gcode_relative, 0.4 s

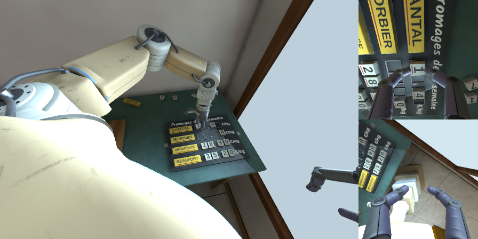R 293 -181 1134, 0 0 -100, -18 -98 0, 40, tips 0 -29 146, 0 28 147. L 429 207 896, 0 0 -100, 64 77 0, 25, tips 0 20 145, 0 -21 147. Base. Head 40 52. Camera 75 48 1435, 47 39 -79, 64 -77 0

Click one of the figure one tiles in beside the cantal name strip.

T1 G91 G1 X-0.6 Y-0.3 Z0.1 A0.0 B0.0 C0.0 S39.9
T2 G91 G1 X-1.4 Y-0.4 Z-12.7 A0.0 B0.0 C0.0 S10.0
